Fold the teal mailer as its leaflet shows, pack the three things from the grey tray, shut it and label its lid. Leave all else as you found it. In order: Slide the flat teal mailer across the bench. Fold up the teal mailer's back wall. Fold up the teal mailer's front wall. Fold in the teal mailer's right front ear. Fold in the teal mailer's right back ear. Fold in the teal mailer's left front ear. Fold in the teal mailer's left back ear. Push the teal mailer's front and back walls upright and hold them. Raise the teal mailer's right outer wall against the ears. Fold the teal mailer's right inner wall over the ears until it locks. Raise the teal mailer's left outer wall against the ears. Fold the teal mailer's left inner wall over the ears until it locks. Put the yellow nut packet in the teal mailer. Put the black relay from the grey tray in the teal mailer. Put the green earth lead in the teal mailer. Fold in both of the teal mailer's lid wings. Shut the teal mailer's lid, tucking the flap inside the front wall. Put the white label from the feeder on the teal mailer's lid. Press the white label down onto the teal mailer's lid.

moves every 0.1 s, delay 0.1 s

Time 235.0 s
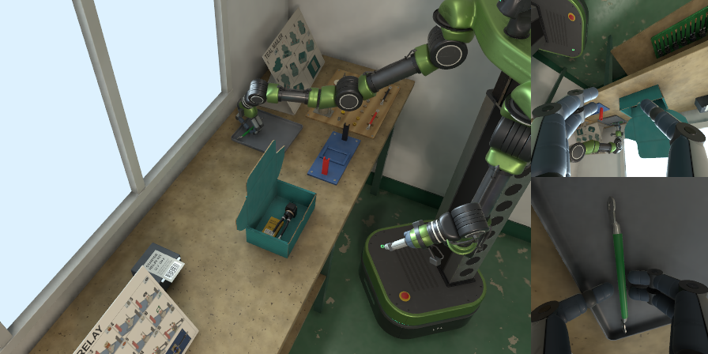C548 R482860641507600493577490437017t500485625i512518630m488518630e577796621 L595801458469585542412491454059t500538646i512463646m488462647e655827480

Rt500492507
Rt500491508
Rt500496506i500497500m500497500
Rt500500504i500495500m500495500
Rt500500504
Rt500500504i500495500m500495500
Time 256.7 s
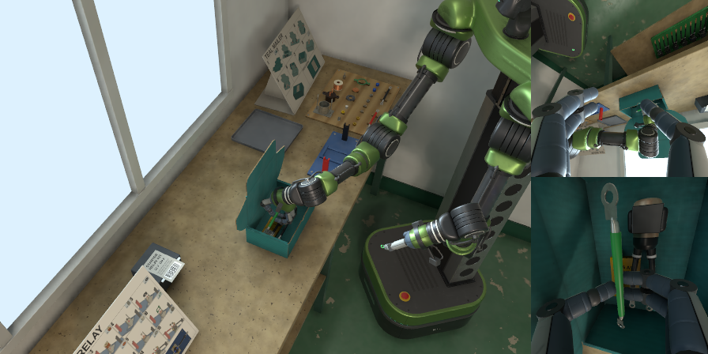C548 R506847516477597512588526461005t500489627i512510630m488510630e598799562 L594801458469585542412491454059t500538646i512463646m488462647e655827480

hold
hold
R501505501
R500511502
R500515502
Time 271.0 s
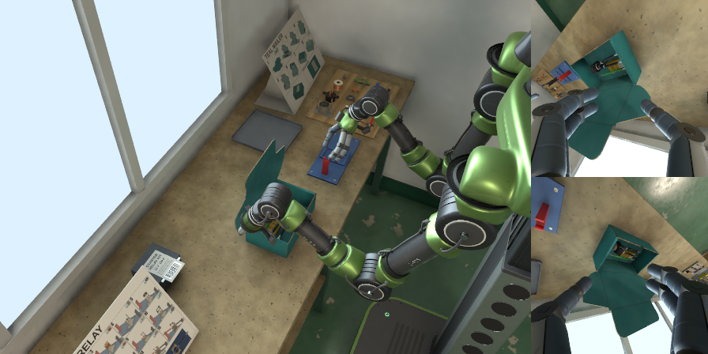C548 R552799551453581465520471406073t500454646i512545647m488543647e641799517 L491800478509583554416535459059t500538646i512463646m488462647e569792426

R477501510498500497500t500500499i500500499m500499500 L461501522
R477500510498500497500t500504499i500496499m500495499 L479500511
R478500510498500497500t500502500i500498500m500498500
R478499509499500497500t500505500i500496500m500496500
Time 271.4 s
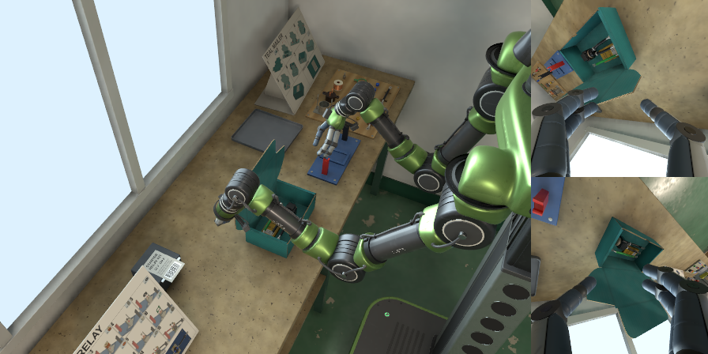C548 R544800555457582463519468407063t500459645i512540646m488539646e633797522 L476801486514585551419539458059t500538646i512463646m488462647e554783433

R477499509499500497500t500500501i500500501m500500501
R476500510499500497500m500501500 L501499500500500500500
R476500510499501497500t500499500
R477501510499501497500
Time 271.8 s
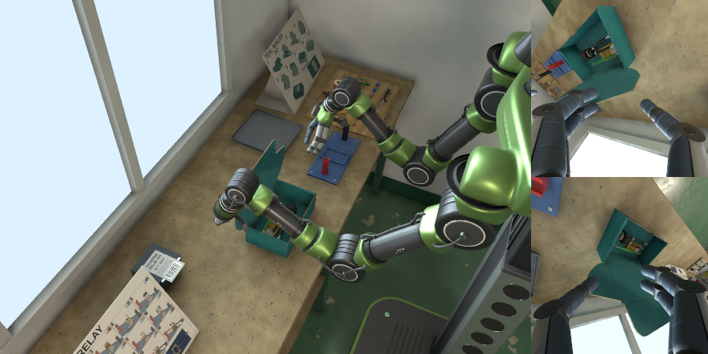C548 R536800558460583461518466408059t500461646i512538647m488537647e624794527 L476801486514585552418539457059t500538646i512463646m488462647e555783433

R477500510499500497500
R478500510499500497500
R477499510499500498500
R477500510499500498500
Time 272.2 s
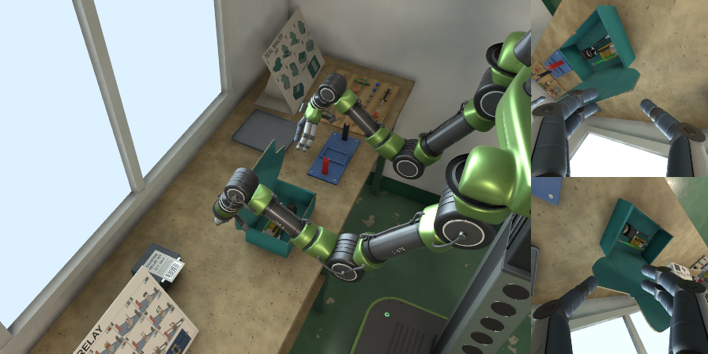C548 R527801562463584460516463408060t500461645i512538647m488538646e616790531 L476801486514585551418539457059t500538646i512463646m488462647e554783433

R477500510499500497500
R477500510499500497500
R484500507499501498500
R492499503
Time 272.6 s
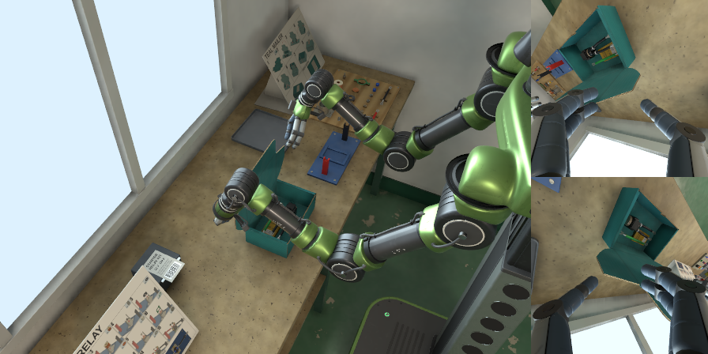C548 R519801566466585459515461409060t500461645i512538647m488538646e608785535 L476801486514585551418539457059t500538646i512463646m488462647e554783433

hold
R501499499500500500500
hold
hold
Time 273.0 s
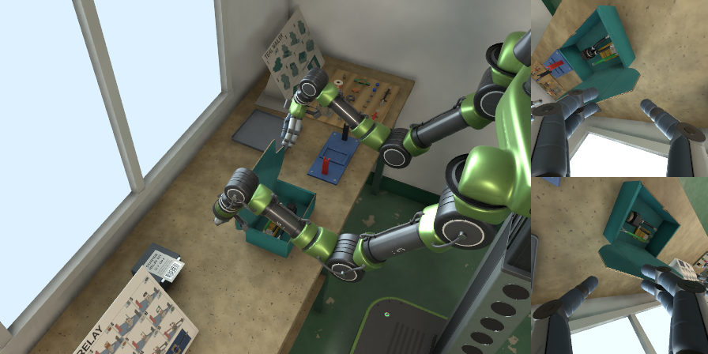C548 R516801567467585458514461409060t500461645i512538647m488538646e606783536 L476801486514585551418539457059t500538646i512463646m488462647e554783433

hold
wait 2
L500500499
hold
hold
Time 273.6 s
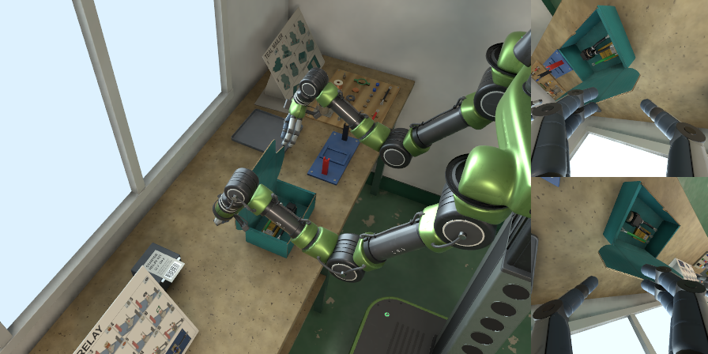C548 R516801567467585458514461409060t500461645i512538647m488538646e606783536 L476801486514585551419539457059t500538646i512463646m488462647e554783433

hold
R497509490 L506509508
R494519481 L512519516
R492528474 L517528522
R493528474500501500500t500501500 L517528521500499500500t500499500
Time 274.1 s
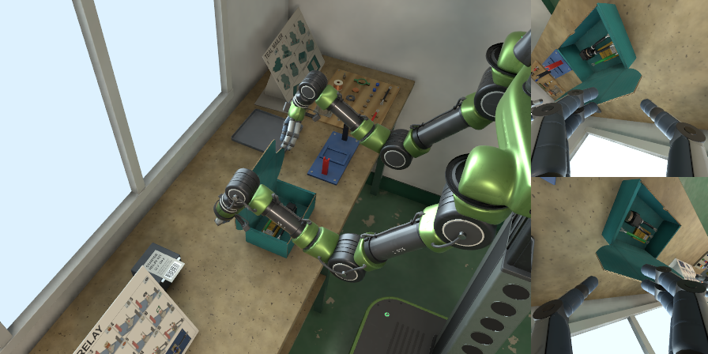C548 R515804564467585458514461409060t500461645i512538647m488538646e607784534 L477804489514585551418539457059t500538646i512463646m488462647e556784434

R496519479498507499500t500504500i500497500m500497500 L514519515500493498500i500501500m500501500
R501509486496514498500t500502500m500498500 L511509507500486496500i500500501
R504501492495519497500t500504499i500496499m500496500 L509501502500481494500t500496500i500503500m500503500
R505499494495521496500t500501500i500499499m500499500 L509499500501479493500t500492498i500506499m500506499
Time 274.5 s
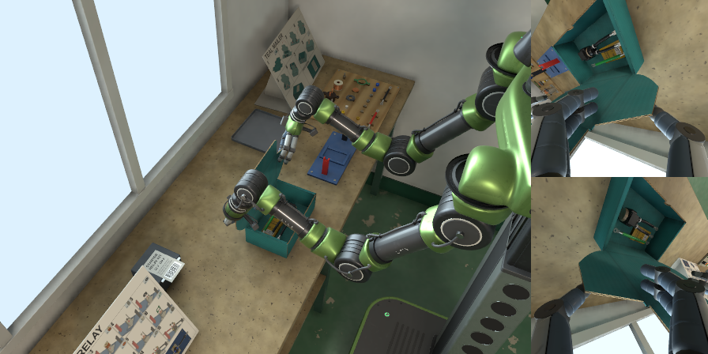C548 R513812556465584459507459409056t500463646i512537647m488536646e608786530 L482812494512584552423541452058t500538646i512463647m488462647e561786435

R505499494494521496500i500499500m500499500 L509498500501479493500t500487498i500510499m500510499
R505498493494521496500 L509499500501480493500t500484496i500512498m500513498
R505499492494519497500t500506499i500495499m500495499 L508498500501481494500i500511498m500512498
R505499492495518498500t500514497i500490498m500490498 L508498501501482495500t500491498i500507499
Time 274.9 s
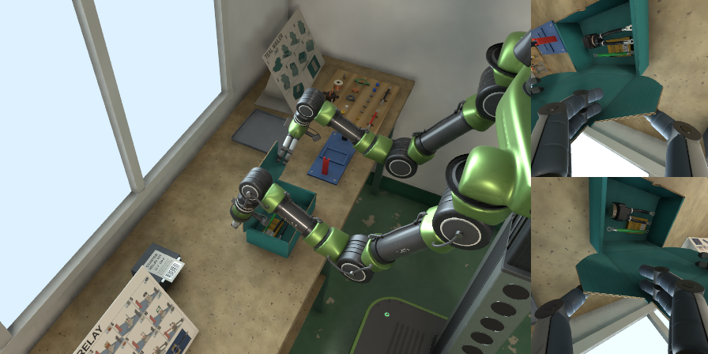C548 R514811555459583463483453414055t500464645i512535647m488535647e609787528 L484811495505583555441547435041t500528644i512472646m488469646e562787435

R504499492495517499500t500521495i500484497m500484497 L509498502502483496500t500496500i500503500m500506499
R503498491496516500500t500523493i500484496m500482496 L510499503503484496500t500498501i500500501m500503500
R503499491496515501500t500519494i500486497m500484497 L510499503503485497500t500500501i500498501m500501501
R503499490498514501500t500513497i500491499m500488498 L509499504502486499500t500504502i500497502m500497502
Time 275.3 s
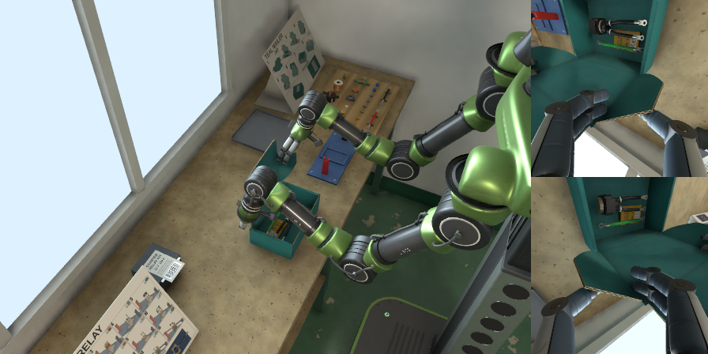C548 R516811552452582468464448422026t500479642i512520644m488523644e611788527 L487811495498582557458551425030t500524644i512478645m488476645e564788435

R502499491503509501500t500506500i500496501m500494500 L508500505499491503500t500499501i500501501m500500501
R500499492509503501500t500502502i500500502 L507500505495497508500t500493498i500505499m500503499
R499500493514499500500t500501502m500499501 L506501505492501511500t500484495i500512497m500509498
R498501493516498500500 L505501505491502513500t500479492i500514495m500513496
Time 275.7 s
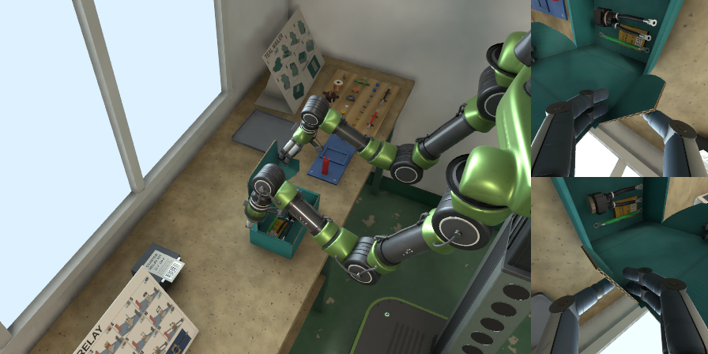C548 R516811550448582476456450426011t500486642i512513644m488515644e613790524 L489811496489582556466550420032t500526645i512478646m488477646e568790435

R499501493516498500500t500501501i500501501 L504501505491502513500
R499501493516497501500t500494502i500503502m500502502 L505500505491502513500t500484494i500510497m500511497
R499501492516497501500t500500501i500501501m500501501 L505500505491503513500t500488496i500507499m500509498
R499502493515497500500t500507498i500496499m500497499 L505500505491503512500i500506499m500509498
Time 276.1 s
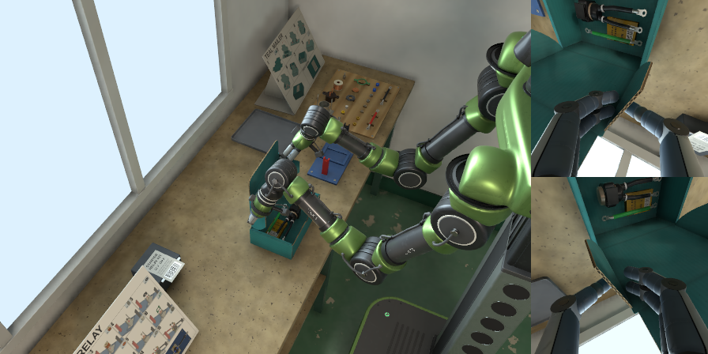C548 R515811548448585490457465417016t500483644i512515645m488516645e614791519 L490812498477585547458535416004t500511640i512492641m488488643e573791436

R499501495510498500500t500513496i500493498m500494498 L503500504494502509500t500493498i500503500
Rt500511496 Lt500495500i500501501m500504500
Rt500498501i500505502m500504502 Lt500498501i500499501m500499501
R500499498i500502503m500502503 Li500501500
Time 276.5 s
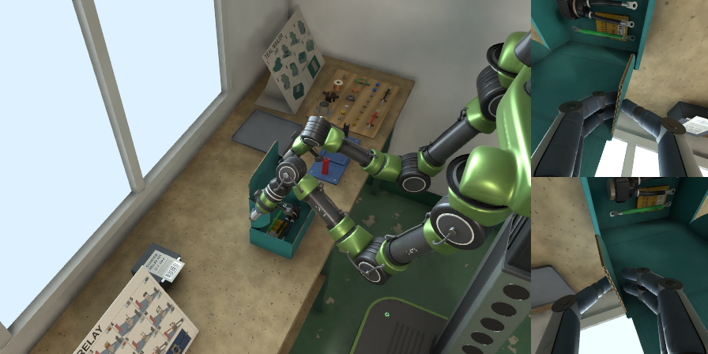C548 R515812547448585501459476412009t500485644i512510644m488512644e616792517 L490812499468585541453524415000t500509641i512494642m488492643e576792436

Ri500500502m500500502 Lt500491496i500507497m500505498
Rm500497501 Lt500488494i500508496m500508496
Rt500501500i500495500m500495500 Lt500487494i500510496m500510496
Rt500501500i500495500m500495500 Lm500509497
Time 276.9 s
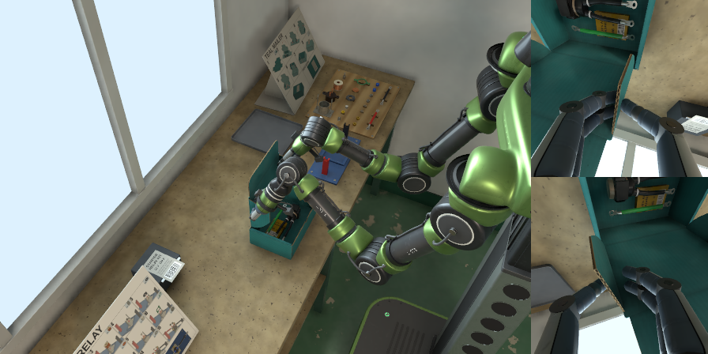C548 R515812547448585501459476412016t500480646i512512647m488513647e616792516 L490812499468585541453524415000t500508641i512494643m488492643e576792436

Ri500495500m500495500 Li500510496
Ri500495500m500495500 Lt500487495
Rt500502499i500499499m500499499 Li500510495
Rt500508497i500497498m500496498
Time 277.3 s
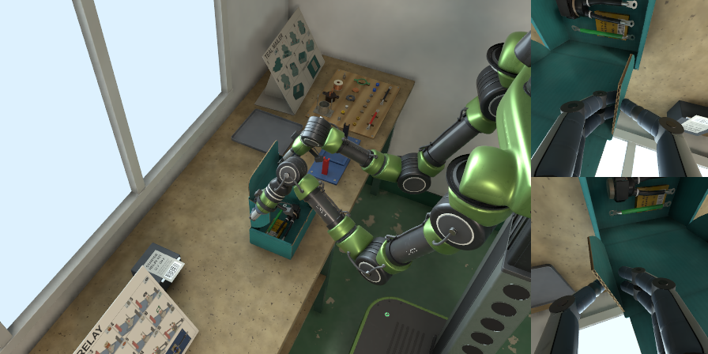C548 R515812547448585501459476412011t500479646i512506647m488508647e616792516 L490812499468585541453524415000t500508641i512494643m488493644e576792436

Rt500516494i500492495m500492495
Rt500522490i500487493m500487493
Rt500521491i500488494m500488494
Rm500488494
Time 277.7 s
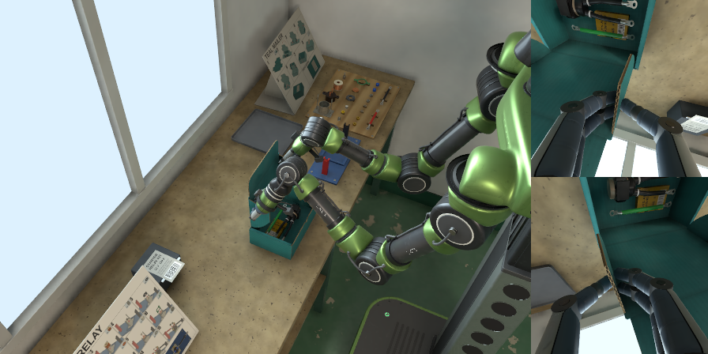C548 R515812547448585501459476412000t500485644i512500643m488503644e616792516 L490812499468585541453524415000t500508642i512494643m488492644e576792436

Rt500517492
Lt500487494i500511495
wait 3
Li500512494
hold
hold
R500499497501502501500 L503501501
R500499496501504501500 L504501502500501501500
R500499494501506501500 L505501503
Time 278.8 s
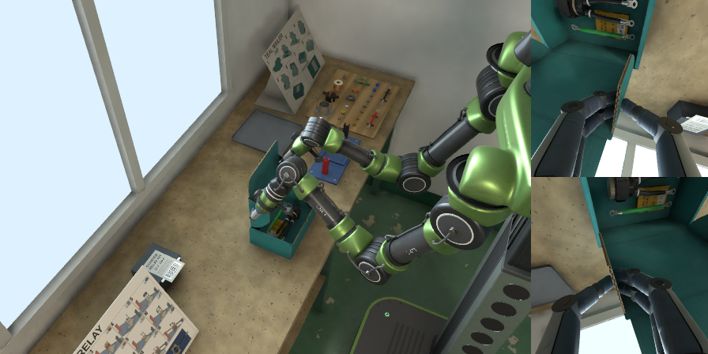C548 R515812547448585501459476412000t500486643i512499643m488503644e616792516 L490812499468585541453524415000t500508642i512494643m488492644e576792436

R501499494501506502500 L505501503501501502500i500512493m500507497
R504500492503504506500 L508503500503501506500
R509502491505502510500 L512505497505501510500
R514504490506500514500i500490495m500491496 L516506495507501513500
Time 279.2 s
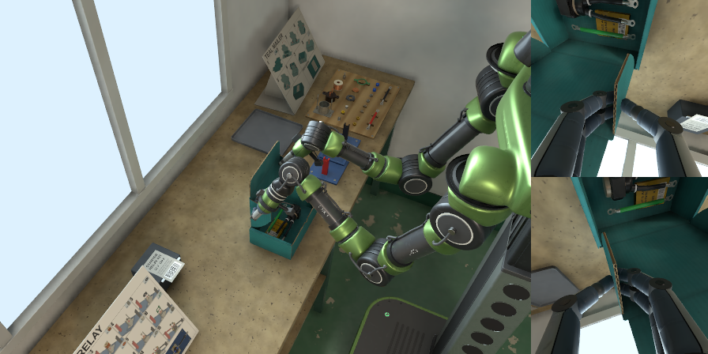C548 R515812546446584507453477415000t500486643i512500643m488501643e617793515 L491812499465584542452523415000t500508642i512494643m488493644e578793435

R515505490507500515500 L517507494507501514500
R515506490507499515500 L517508495507501515500
R513506491507499514500 L515508495507501514500
R509505493505499510500 L511507497505501510500i500514493m500505498
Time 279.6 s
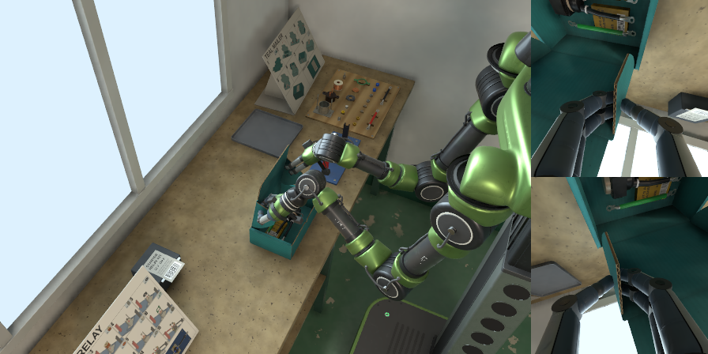C548 R520814543433573514456476413000t500486643i512500644m488501644e630797512 L496813497452573549449522417000t500508642i512494643m488493644e589798426

Rt500517493i500489494m500491495
hold
hold
R505504496503499507500 L507506499503501506500
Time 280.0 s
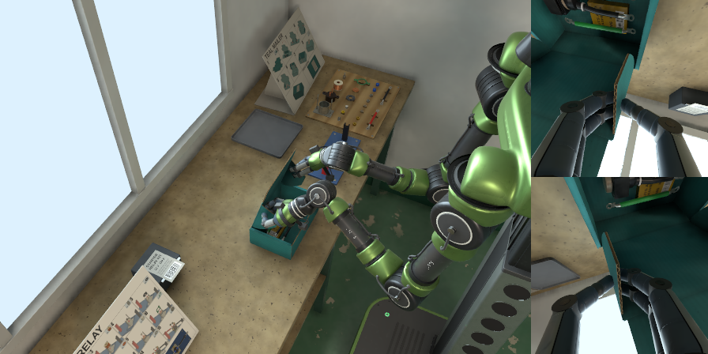C548 R522815542427566517458476412000t500485644i512500643m488501644e638799511 L498815495446567552447521418000t500508642i512494643m488493644e594799421

R511508493507499513500 L513510496506501512500
R515513490509499517500 L517515494508501517500
R515514490510499518500 L517516494509501518500
R514515491509499519500 L516517495509501519500
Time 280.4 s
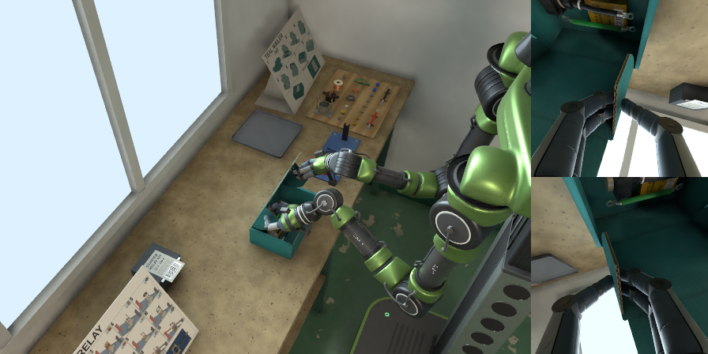C548 R525817540420556521461477411000t500486644i512500643m488501644e647800510 L501816494439557555445520419000t500508642i512494643m488493644e601800415

R513517491509499519500 L515518495509501519500i500515492m500505498
R513518491509499519500 L514520495509501519500
R512519492510499518500 L513520496509502519500
R511520493510499518500i500488493 L512521497509502518500
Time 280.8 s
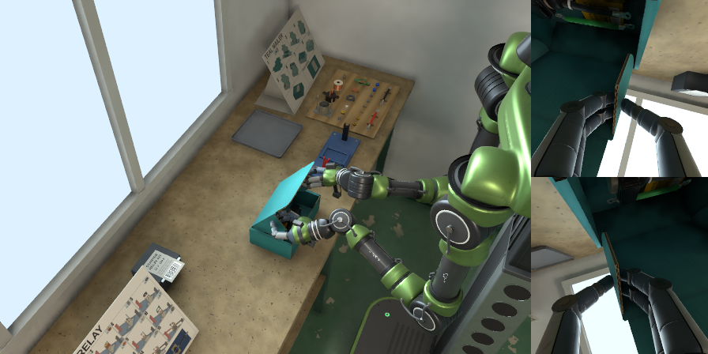C548 R530821538410535526465479409000t500486644i512500643m488501644e660800510 L506821491428536560441516421000t500508642i512494643m488493644e609800404

R509520493510499518500 L511521497509501518500
R508521494510499519500 L510522498509501518500
R507520494509499518500 L509521499509501518500
R505514495506499512500 L507515500506502513500
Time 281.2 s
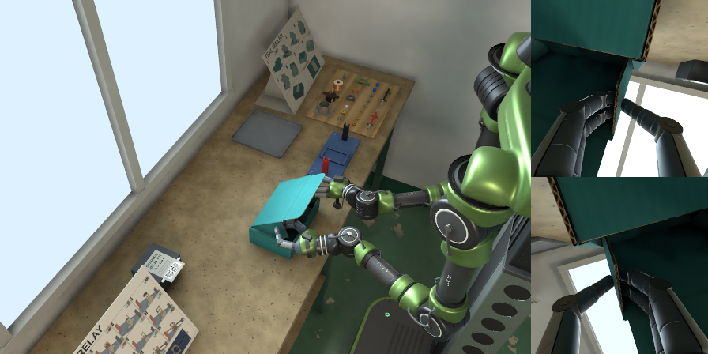C548 R533827536405511529469483406000t500486644i512500643m488502644e664800511 L509827490423512563438511422000t500508642i512494643m488493644e612799400

R502506496 L504507501503501506500
R497495499498499495500 L499496503497501496500
R494486501494499487500 L496487504493501488500
R492481503492497482500 L493481505491501483500
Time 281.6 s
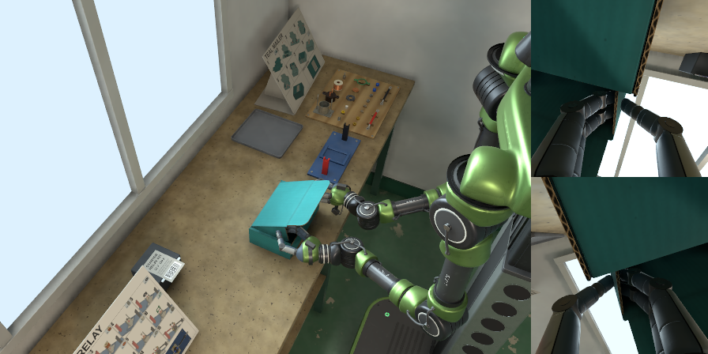C548 R534830536404501529471485406000t500486644i512500643m488501644e664800511 L510830489423502564437510423000t500508642i512494643m488493644e611799400

R491480504492495480500 L492480505490501481500
R490480506493493480500 L490481505490501481500
R490481506494493481500t500512495i500491495m500493497 L490482505490501482500t500490496i500511494m500504499
R493486504496494487500t500504499i500497499m500497499 L493487504493501487500t500497499i500504498m500502500
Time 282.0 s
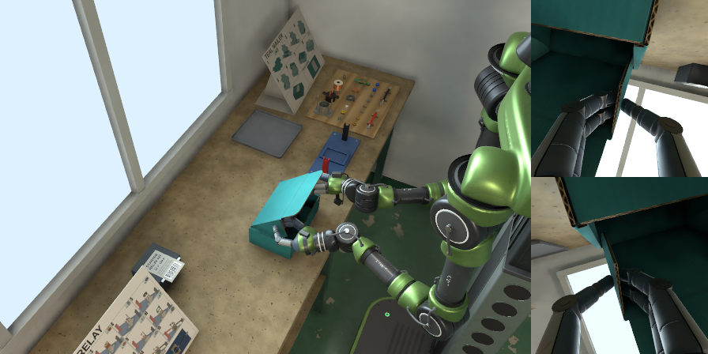C548 R532824538406525525471482406000t500486644i512500643m488502644e664800510 L507824490426525562439514422000t500508642i512495643m488492644e611799401

Rt500499500i500501500m500501500 Lt500501500i500499500m500500499
Rt500498500i500502500m500502500 Lt500502500i500497500m500499499
R500499499501499499500t500497500i500504500m500503500 Lt500503500i500496500m500497500
R500499499t500497500i500505500m500504500 Lt500503500i500496500m500496500
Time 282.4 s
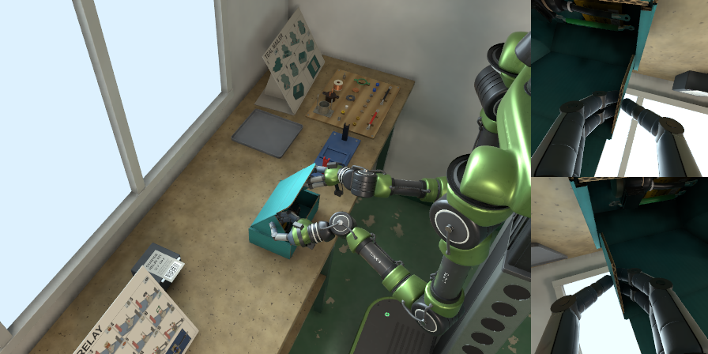C548 R530821539409536519473482405002t500483644i512501643m488503644e662800510 L505821491430536561440516421002t500511643i512493643m488491644e610800404

Rt500495500i500513502m500512501 L501500500m500497500
Rt500494501i500513503m500512502
Ri500511502m500510502 Lt500502501i500495502m500496501
Rt500500501i500506501 Lt500504502i500494503m500495502
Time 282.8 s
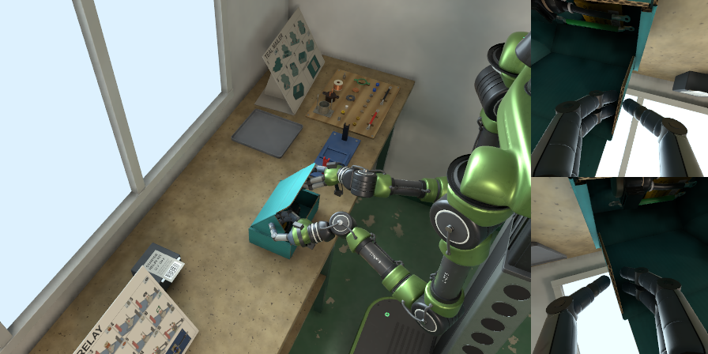C548 R530821539409537519473483405017t500478645i512512645m488512645e662800510 L505822491430537561440516422008t500513643i512490643m488488644e609800404

Rt500503501m500503501 Lt500505502i500494502m500495502
Rt500505500 Li500496501
Ri500501501 Lt500503501i500497501
Rt500502500
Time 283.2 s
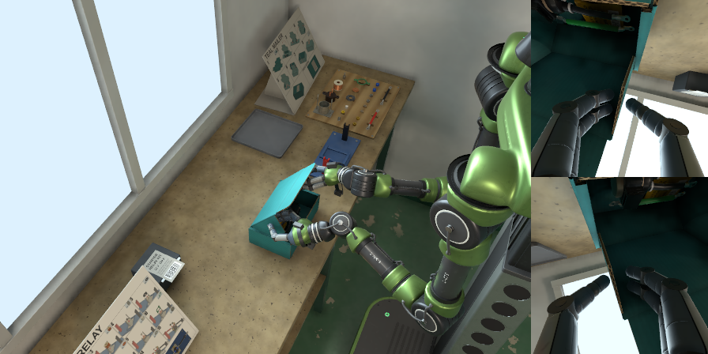C548 R530821539409536519474483405022t500479646i512517646m488518647e662800510 L505822491430537561440516422018t500518645i512484646m488483646e610800404

hold
Lm500499500
R503499499 L502498498
R513495497 L510494492
R525490495 L519490484
R533486493 L527487478
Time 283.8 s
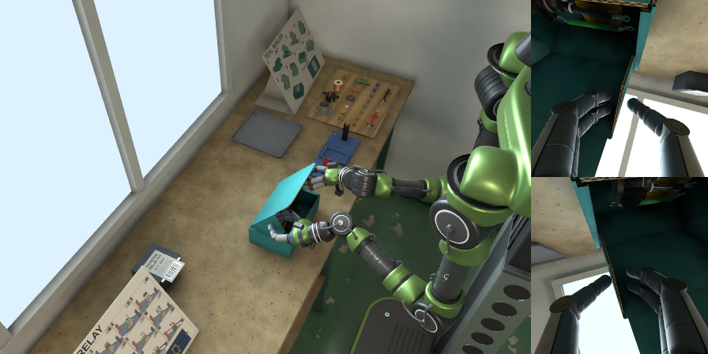C548 R531821539409537519473483405021t500480646i512518647m488518647e663800510 L506821491430537561440516422021t500519645i512482647m488482646e610800403

R537485494 L528486474
R537490503 L519489468
R534495513 L509494465
R523499514 L502498473
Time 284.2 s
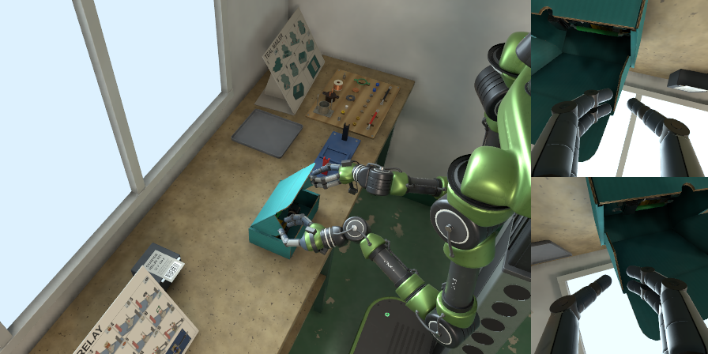C548 R543816537409537519474483405021t500480646i512518647m488518647e675798510 L515817482430537561440516422021t500519645i512482647m488482646e617798394

R512499509 L501500486
hold
L500500499
hold
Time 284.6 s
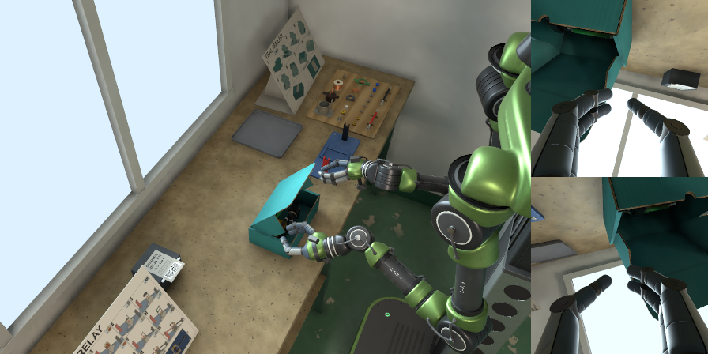C548 R549816541409537519474483405021t500480646i512518647m488518647e681796508 L515816475430537561440516422021t500519645i512482647m488482646e622796390

hold
hold
R500500499
hold
hold
R500500500
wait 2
R500494492506497497500t500497500i500503500m500503500 L491498495500502493500t500509500i500491500m500491500
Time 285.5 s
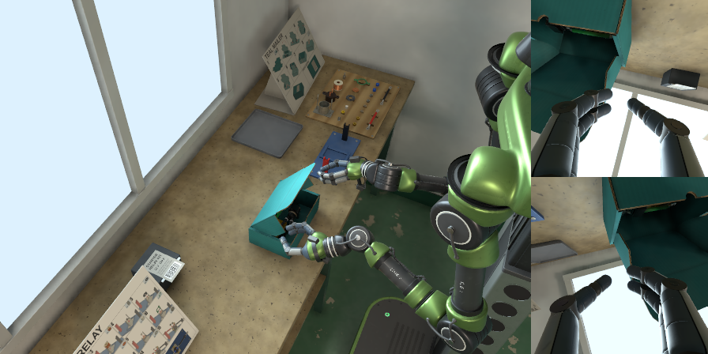C548 R548816541409537519473483405021t500480646i512518647m488518647e680796508 L515817475430537561440516422021t500519645i512482647m488482646e622796390

R500488484512493494500 L482496492500503486500t500517500i500482500m500483500
R499484478516490491500 L475493490500505482500t500524500i500476500m500476500
R499484477518490491500 L475493491500507481500t500526500i500473500m500473500
R498484477518490491500 L474493494500508481500t500519500
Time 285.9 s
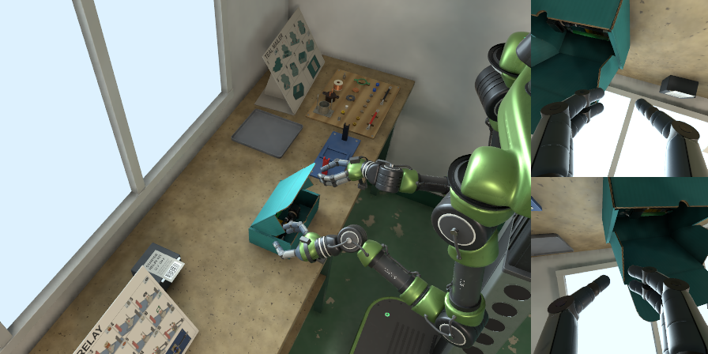C548 R548813536410540517479495402026t500478646i512521647m488520647e680796510 L510816473437545563441524423051t500534646i512467647m488467647e621797396

R498484476518490491500 L473495497501508481500
R498484476518490491500 L473496501501509481500
R498484476518490491500 L474497504502510481500
R498485476519490491500 L474498507502511482500
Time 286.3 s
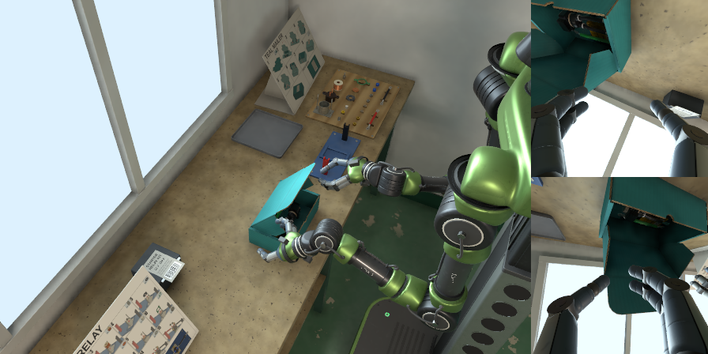C548 R547808528413547516491518402026t500478646i512521647m488521647e679797513 L501815472455557569441538429088t500553646i512448647m488448647e610800408

R497485475519490491500 L475500509502511482500
R496485475519491492500 L476502511502511483500
R496485475519491492500 L478503513503512483500
R495485475519491492500 L480504516503512483500
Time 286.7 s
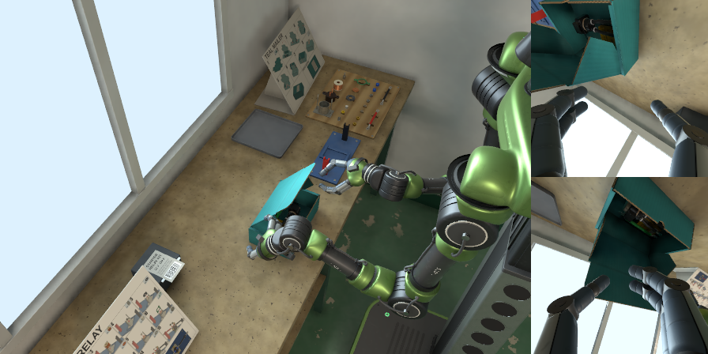C548 R546803520417552518506540409027t500478646i512521647m488521647e675797516 L492815475478563575442553438088t500553646i512448647m488448647e591799416

R493485476519491492500 L482506519504513484500
R491486477519491492500 L485508522504513484500
R489486477520491492500 L486510523504513485500
R488486478520492493500 L488510525504513485500
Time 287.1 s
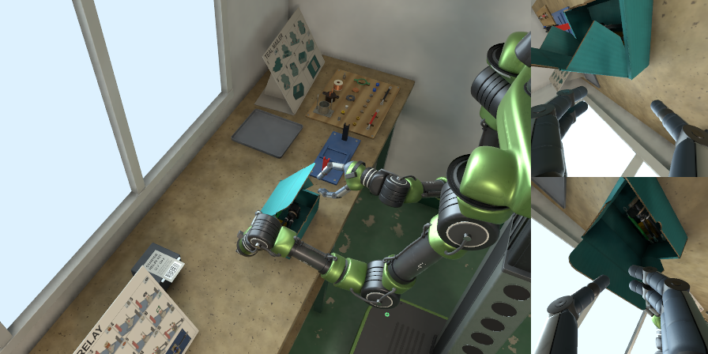C548 R544798512420556522520559421027t500478646i512521647m488521647e669799516 L486817482502561579445567450088t500553646i512448647m488448647e574795421

R486486478520492493500 L489511526505513485500
R484487479520492493500 L490512527505513485500
R482487480520492493500 L490513528505513485500
R481488481520492494500 L491513529505513485500
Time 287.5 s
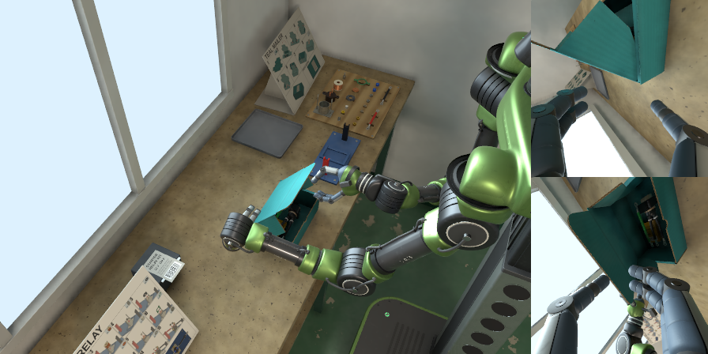C548 R538794504423557528533573440027t500478646i512521647m488521647e661800514 L482821491526554580452579463088t500553646i512448647m488448647e558787426

R479489482520492494500 L494512527505512486500
R477490483520492494500 L497507519503508491500
R477490485519493494500 L501503509
R484492490513495496500 L502500502500501499500
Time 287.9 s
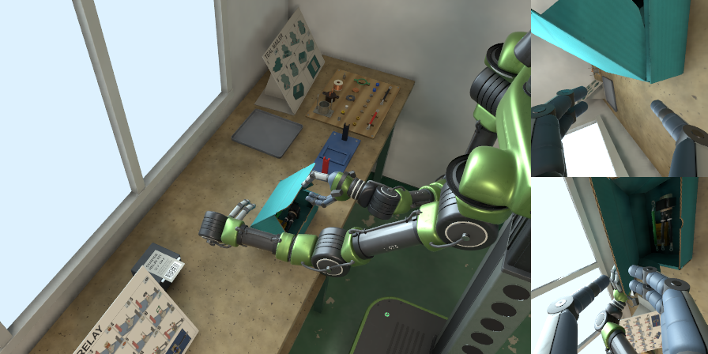C548 R531790498425556535544582463027t500478646i512521647m488521647e653800510 L480825500546543578461589474088t500553646i512448647m488448647e542773433

hold
R499499499502499500500
hold
hold
